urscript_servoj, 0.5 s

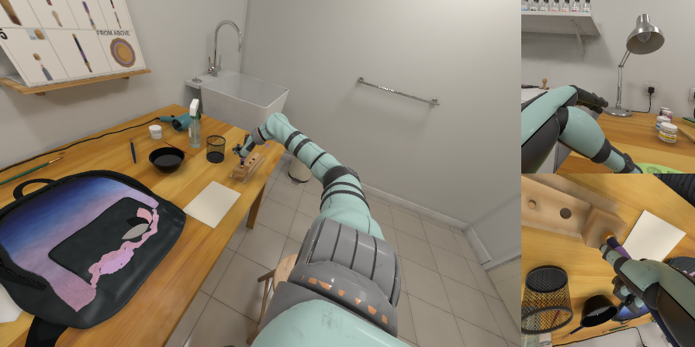R joints 4 74 19 75 128 -77 -156, 503 -610 129, 95 -6 -32, -21 64 -74, 0, tips 60 76 68, 19 40 51, 4 38 45. L joints -47 52 24 124 46 16 58, 341 448 119, 74 -52 -43, -67 -62 -41, 81, tips 13 10 103, 18 -89 104, 3 -89 105. Torso joints 172. Base. Head -60 34. Camera 149 -78 548, 28 -72 -64, -85 -50 19
servoj([0.0712, 1.2851, 0.3391, 1.3031, 2.2391, -1.3431, -2.7179]) # right
rq_move(255) # right
set_thumb([0.060, 0.076, 0.068]) # right
set_index([0.019, 0.040, 0.051]) # right
set_middle([0.004, 0.038, 0.045]) # right
servoj([-0.8282, 0.9072, 0.4230, 2.1695, 0.8026, 0.2789, 1.0091]) # left
rq_move(0) # left
set_thumb([0.013, 0.010, 0.103]) # left
set_index([0.018, -0.089, 0.104]) # left
set_middle([0.003, -0.089, 0.105]) # left
set_torso([0.172])
set_base([0.000, 0.000, 0.0000])
set_head([-1.0513, 0.5932])

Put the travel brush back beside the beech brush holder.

servoj([0.0715, 1.2824, 0.3368, 1.3032, 2.2355, -1.3416, -2.7183]) # right
set_thumb([0.070, 0.061, 0.075]) # right
set_index([0.019, 0.037, 0.054]) # right
set_middle([0.005, 0.036, 0.051]) # right
set_base([0.000, 0.000, -0.0002])
set_head([-1.0500, 0.5929])
